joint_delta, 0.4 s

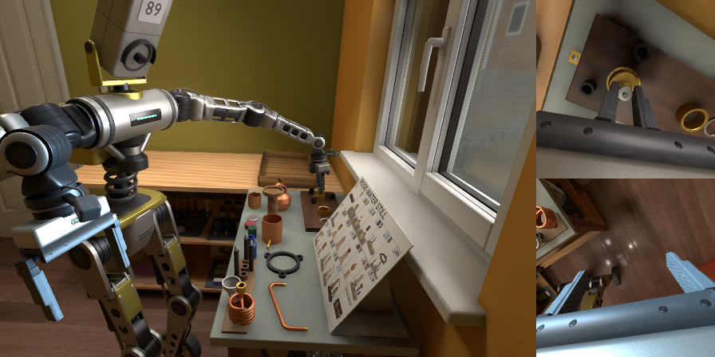R joints 134 101 -123 128 -95 93 -152, 323 -401 263, 20 0 -98, 0 -100 0, 110. L joints 78 54 -109 38 107 -58 14, 507 572 77, 13 8 -99, 52 -85 0, 20. Torso joints 464. Base. Camera 695 -657 579, -31 88 -36, 94 34 2

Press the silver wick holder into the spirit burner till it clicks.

R500487497498503497509500 L447452525407532505448480 T499 B500500500
